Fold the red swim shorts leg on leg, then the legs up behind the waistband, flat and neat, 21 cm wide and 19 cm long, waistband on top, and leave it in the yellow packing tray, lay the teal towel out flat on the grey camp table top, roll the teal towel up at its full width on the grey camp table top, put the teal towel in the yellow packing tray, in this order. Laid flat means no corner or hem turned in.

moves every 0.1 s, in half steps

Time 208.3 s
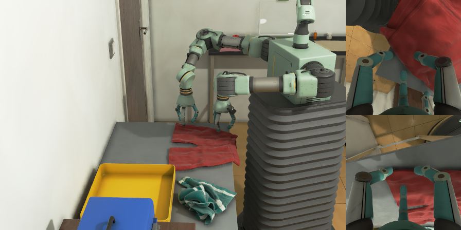C526 R509761759499600497569498428053t500465646i531518646m470517646e539671817 L553761742498600497449497414054t500534646i530482646m469482646e554679677

R501522498 L496522495
R501514498 L499516496
R501506498 L499508496
hold
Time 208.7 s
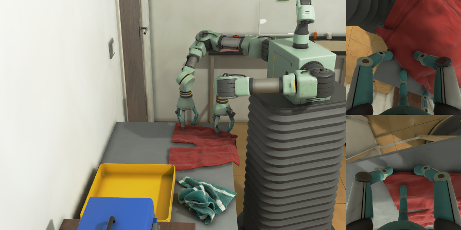C526 R509765759499600497569498428053t500465646i531518646m470517646e539673816 L553765741498600496449496414054t500534646i530482646m469482646e554681677

R501498498
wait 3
R502500499 L502500499
R502502499 L502502499
R504504499 L504504499
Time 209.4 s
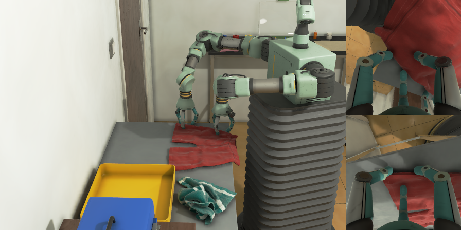C526 R509766759499600497569498428053t500465646i531518646m470517646e539674816 L552766741498600496449496414054t500534646i530482646m469482646e554681677

R504504499 L504504499
R504504499 L503504497
R501504498 L501504498
R501504498 L501504498
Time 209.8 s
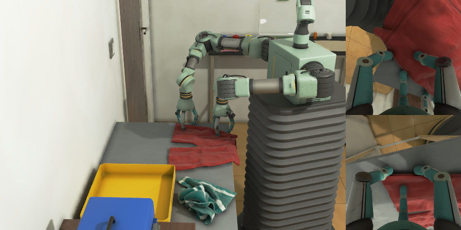C526 R509767759499600497569498428053t500465646i531518646m470517646e538675816 L553767741498600496449496414054t500534646i530482646m469482646e554682677

R501504498 L502504499
R504504499 L502504499
hold
Ri499500501 L501504498i499500501m501500501
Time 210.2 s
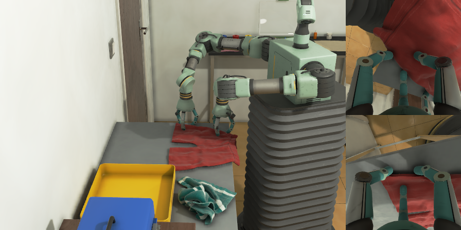C526 R509767758499600497569499428053t500465646i531517646m470517646e538675815 L553767741498600497449496414053t500534646i530483646m470483646e554683677

R502504499
Li499499501
Ri499501501m499500501
Lm500499501
Rt500505500i496499500m504498500 Lt500496500i496501500m504502500
L501502498
Rt500505500m505498500 Lt500496500i496502500m504502500
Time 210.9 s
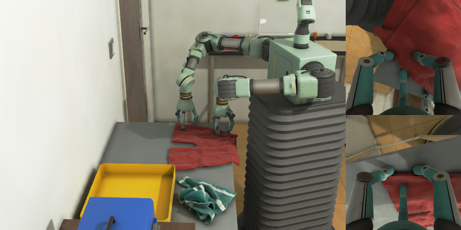C526 R509767758499600497569498428049t500468646i529516646m472516646e538675815 L553767741498600497449496414048t500532646i528484646m472485646e554683677

R502502501t500505500i496498500m504498500 Lt500496500i496502500m504502500
Rm504498500 Lt500496500m504502500
Rt500505500i496498500m504498500 Lt500496500i497502500
Rt500505500i496498500m504498500 Lt500496500i497502500m503501500
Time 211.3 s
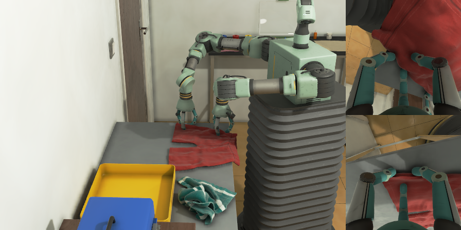C526 R509767758499600496569498428040t500473646i526515646m476514646e538675815 L552767741498600497449496414040t500528646i525486646m476487646e554683677

Rm504497500 L503502497t500496500i497501501m503501501
Rt500505500i497498500 Lt500495500i497501501m503501501
R502504501t500505500i496498500m504497500 Lt500495500i497501501m503501501
Lt500495500i496502500m504502500
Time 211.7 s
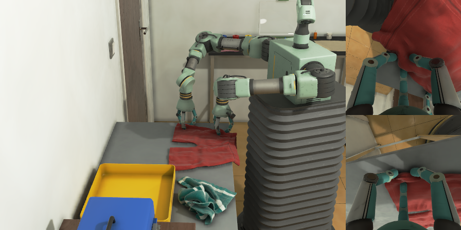C526 R509767758498600496569498428033t500478646i523513646m479513646e538675815 L553767741498600497449496414033t500523647i522487646m478488646e554683677

Rt500505500i496498500m504497500 Lt500495500i496502500m505502500
Rt500505500 Lt500495500i496502500
R504502501i496498500m503497500 Lt500495500i496502500m504502500
Rt500505500m503497500 Lt500495500i496502500m504502500
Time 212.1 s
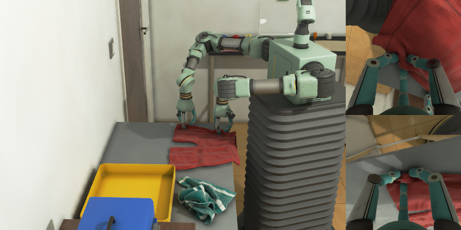C526 R509767758498600496569498428023t500484646i520511646m483511646e538675815 L552767741498600497449496414022t500517647i518490646m482491646e554683677

Rt500505500i496498500m503497500 Lt500495500i496502500m504502500
R502504501i496498500m503497500 Lt500495500i496502500m505502500
Rt500505500i496498500m503497500 Lt500495500i496502500m505502500
Rt500505500i496498500m504497500 L502502499t500495500i496502500m505502500
